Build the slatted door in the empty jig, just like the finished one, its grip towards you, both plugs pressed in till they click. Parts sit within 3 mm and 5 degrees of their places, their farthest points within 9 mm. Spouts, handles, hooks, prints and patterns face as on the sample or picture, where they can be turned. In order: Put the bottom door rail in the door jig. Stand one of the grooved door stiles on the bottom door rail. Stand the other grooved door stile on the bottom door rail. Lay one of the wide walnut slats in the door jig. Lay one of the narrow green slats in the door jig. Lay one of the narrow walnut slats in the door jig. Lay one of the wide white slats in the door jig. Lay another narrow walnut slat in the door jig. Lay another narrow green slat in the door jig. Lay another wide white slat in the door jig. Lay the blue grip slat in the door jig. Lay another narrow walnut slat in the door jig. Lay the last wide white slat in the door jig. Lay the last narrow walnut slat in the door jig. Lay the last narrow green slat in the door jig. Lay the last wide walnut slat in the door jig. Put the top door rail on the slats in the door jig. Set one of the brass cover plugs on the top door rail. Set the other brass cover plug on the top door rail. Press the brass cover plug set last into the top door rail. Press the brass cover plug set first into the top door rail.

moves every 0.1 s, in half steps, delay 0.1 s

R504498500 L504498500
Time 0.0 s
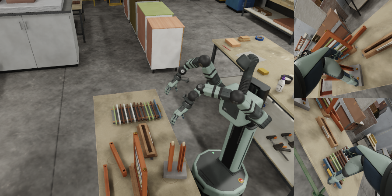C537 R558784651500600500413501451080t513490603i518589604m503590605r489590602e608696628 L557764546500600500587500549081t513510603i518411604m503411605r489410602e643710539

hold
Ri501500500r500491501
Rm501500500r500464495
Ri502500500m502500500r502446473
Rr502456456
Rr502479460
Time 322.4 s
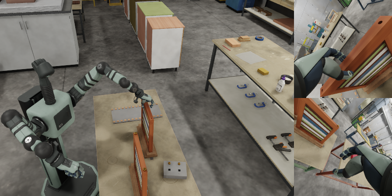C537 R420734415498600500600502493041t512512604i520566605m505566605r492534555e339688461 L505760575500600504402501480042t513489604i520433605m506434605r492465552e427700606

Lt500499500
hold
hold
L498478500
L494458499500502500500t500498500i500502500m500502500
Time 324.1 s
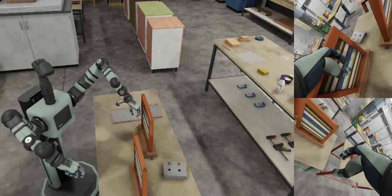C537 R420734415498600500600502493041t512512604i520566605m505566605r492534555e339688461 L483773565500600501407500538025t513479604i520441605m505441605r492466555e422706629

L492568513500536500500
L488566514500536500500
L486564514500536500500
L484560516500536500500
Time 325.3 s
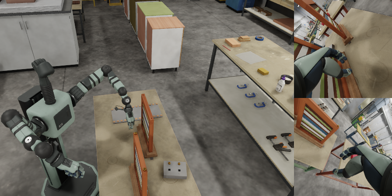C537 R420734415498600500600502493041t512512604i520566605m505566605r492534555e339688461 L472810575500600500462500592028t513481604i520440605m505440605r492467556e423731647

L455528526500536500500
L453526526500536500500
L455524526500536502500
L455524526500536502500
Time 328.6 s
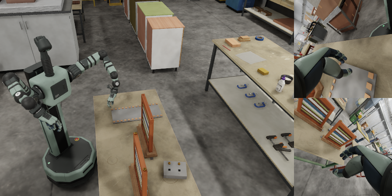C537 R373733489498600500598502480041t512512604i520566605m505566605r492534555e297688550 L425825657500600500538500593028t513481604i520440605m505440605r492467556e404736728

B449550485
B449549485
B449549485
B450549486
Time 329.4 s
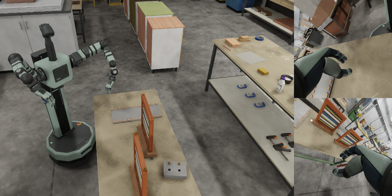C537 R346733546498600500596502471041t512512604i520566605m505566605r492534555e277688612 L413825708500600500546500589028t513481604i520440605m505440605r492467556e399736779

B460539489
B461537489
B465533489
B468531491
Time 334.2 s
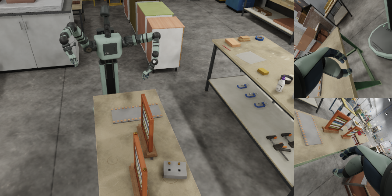C537 R357733676498600501562502422041t512512604i520566605m505566605r492534555e337688767 L505825771500600500589500547028t513481604i520440605m505440605r492467556e532736835

B501570463
B501569462
B502569463
B502570463
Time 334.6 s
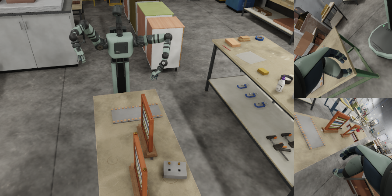C537 R370733691498600501553502415041t512512604i520566605m505566605r492534555e360688783 L527825768500600500593500536028t513481604i520440605m505440605r492467556e562736829

B502569463
B501567464
B501566465
B501565465
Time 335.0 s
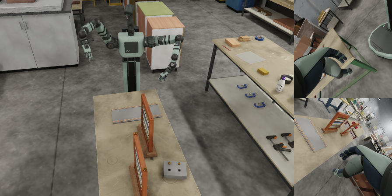C537 R384733704499600502543502410041t512512604i520566605m505566605r492534555e384688796 L549825762500600500597500525028t513481604i520440605m505440605r492467556e590736818

B502564465
B501562467
B501561468
B501558469
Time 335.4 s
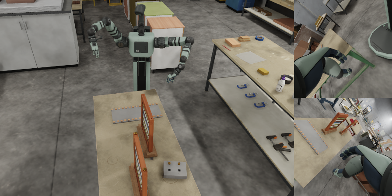C537 R395733713499600502534502406041t512512604i520566605m505566605r492534555e408688806 L565825755500600500599500516028t513481604i520440605m505440605r492467556e615736806

B501556470
B501554471
B501551472
B501549474
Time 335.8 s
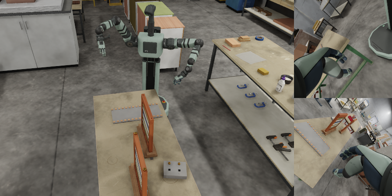C537 R409733721499600502525502403041t512512604i520566605m505566605r492534555e430688813 L582825747500600500600500506028t513481604i520440605m505440605r492467556e636736793

B500547475
B500543477
B500540478
B500538480
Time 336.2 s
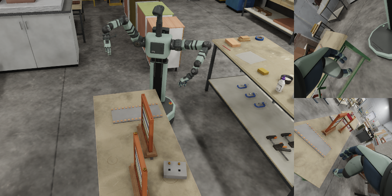C537 R422733728499600502516502401041t512512604i520566605m505566605r492534555e448688817 L597825738500600500600500497028t513481604i520440605m505440605r492467556e652736781

B500535481
B501531483
B500528485
B500525487
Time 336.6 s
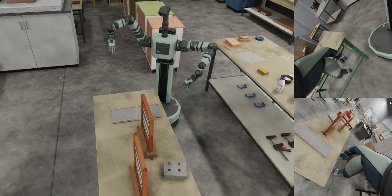C537 R431733731499600502510502401041t512512604i520566605m505566605r492534555e462688819 L606825731500600500600500491028t513481604i520440605m505440605r492467556e664736771

B500521489
B500518490
B500515492
B500511494
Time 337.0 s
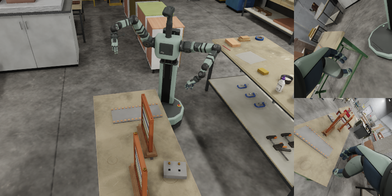C537 R436733733499600502507502400041t512512604i520566605m505566605r492534555e471688820 L611825728500600500599500488028t513481604i520440605m505440605r492467556e670736765

B500507497
B500503499
hold
hold
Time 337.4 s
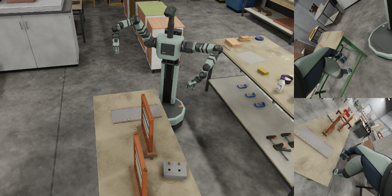C537 R438733734499600502505502400041t512512604i520566605m505566605r492534555e474688820 L613825725500600500599500487028t513481604i520440605m505440605r492467556e673736762

hold
hold
hold
B500501499
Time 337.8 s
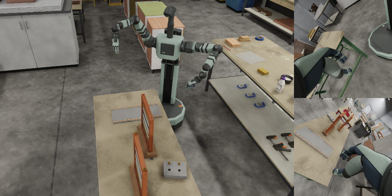C537 R438734734499600502505502400041t512512604i520566605m505566605r492534555e474688820 L613825726500600500599500487028t513481604i520440605m505440605r492467556e673736762

B502504497
B504509494
B505514490
B507517487
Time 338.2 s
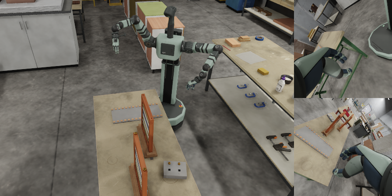C537 R438734734500600502505502400041t512512604i520566605m505566605r492534555e475688819 L613825724500600500599500486028t513481604i520440605m505440605r492467556e674736760

B509521484
B511526481
B512530478
B514533476
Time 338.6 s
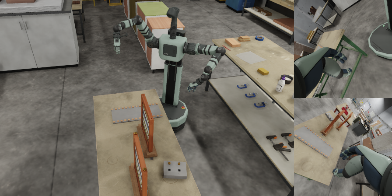C537 R440734734500600502500502400041t512512604i520566605m505566605r492534555e482688817 L615825717500600500598500482028t513481604i520440605m505440605r492467556e678736748

B515536473
B517540470
B519543467
B521546465
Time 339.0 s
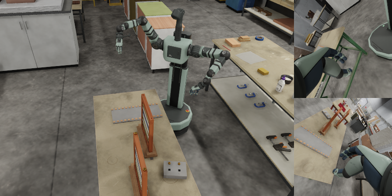C537 R446734733500600502491502400041t512512604i520566605m505566605r492534555e494688813 L618825700500600500596500473028t513481604i520440605m505440605r492467556e683736728

B522549463
B523552461
B524555459
B525557457
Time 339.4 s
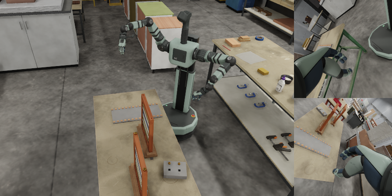C537 R452734731500600502482502402041t512512604i520566605m505566605r492534555e509688805 L620825682500600500593500464028t513481604i520440605m505440605r492467556e687736699

B526559455
B527561454
B528562453
B529563452
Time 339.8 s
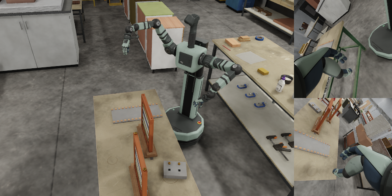C537 R460733729500600502468502405041t512512604i520566605m505566605r492534555e527688793 L619825657500600500587500451028t513481604i520440605m505440605r492467556e688736664

B530565450
B530566450
B530567449
B530566450
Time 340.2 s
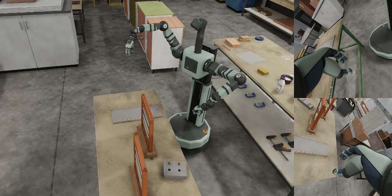C537 R468734724500600502453502412041t512512604i520566605m505566605r492534555e544688778 L613825625500600500578500437028t513481604i520440605m505440605r492467556e683736625

B530566450
B530566450
B530567449
B530566450
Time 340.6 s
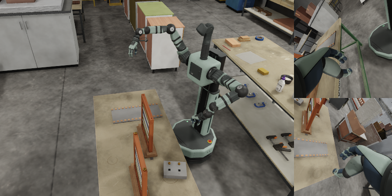C537 R476733718501600502439502421041t512512604i520566605m505566605r492534555e558688760 L603825598500600500567500426028t513481604i520440605m505440605r492467556e672736587

B529565451
B528564452
B528563452
B528561454
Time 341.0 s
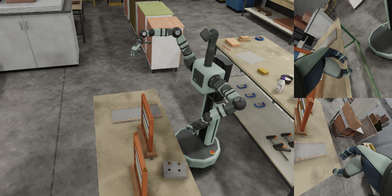C537 R482733711501600502428502431041t512512604i520566605m505566605r492534555e570688740 L590825573500600500555500416028t513481604i520440605m505440605r492467556e656736552

B527559455
B525557457
B524554459
B522550462
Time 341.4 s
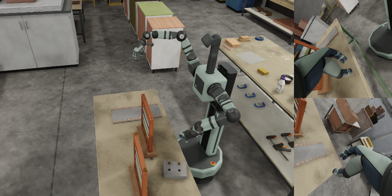C537 R486734704501600502419502442041t512512604i520566605m505566605r492534555e578688720 L574825553500600500542500409028t513481604i520440605m505440605r492467556e637736522

B521549463
B520546465
B519542468
B517539471
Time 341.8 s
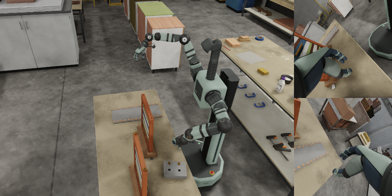C537 R489733699501600501413502451041t512512604i520566605m505566605r492534555e582688704 L559825538500600500532500405028t513481604i520440605m505440605r492467556e618736500

B515536473
B513532476
B511528479
B510524482
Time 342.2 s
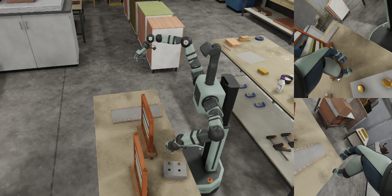C537 R490734694502600501409502458041t512512604i520566605m505566605r492534555e584688691 L548825529500600500524500403028t513481604i520440605m505440605r492467556e603736485

B509520485
B507516488
B505512491
B503507495
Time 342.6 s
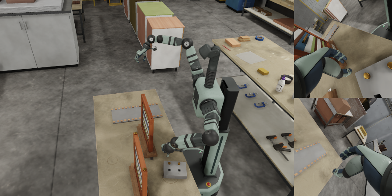C537 R492733691502600501407502463041t512512604i520566605m505566605r492534555e584688684 L540825523500600500519500402028t513481604i520440605m505440605r492467556e593736477

hold
hold
hold
hold
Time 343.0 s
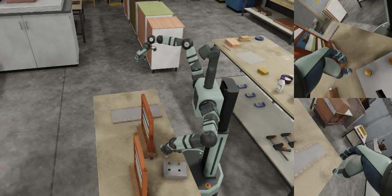C537 R492733691502600501407502464041t512512604i520566605m505566605r492534555e585688683 L538825522500600500518500402028t513481604i520440605m505440605r492467556e591736476

hold
hold
hold
hold
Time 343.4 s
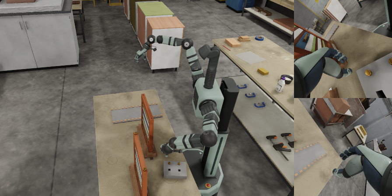C537 R492734691502600501407502464041t512512604i520566605m505566605r492534555e584688683 L538825522500600500518500402028t513481604i520440605m505440605r492467556e591736476

L500508496500504502500
L497522490502508504500
L507530479502506502500
L518528468
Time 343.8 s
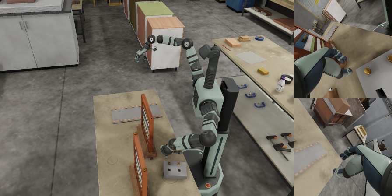C537 R492733691502600501407502464041t512512604i520566605m505566605r492534555e584688683 L537827521499600501515501401028t513481604i520440605m505440605r492467556e589736476

L525510473500498500500
L528492480498492500500e546522484
L527484489498492500500e550522484
L525486493500492500500e532492494
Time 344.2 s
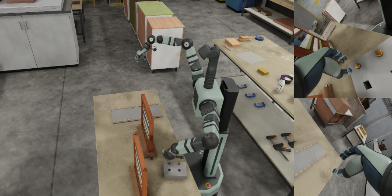C537 R492733691502600501407502464041t512512604i520566605m505566605r492534555e584688683 L542830515499600501517501401028t513481604i520440605m505440605r492467556e596740474

L519502494500494500500e510482501
L509520495e490490503
L506520499e488496501
hold
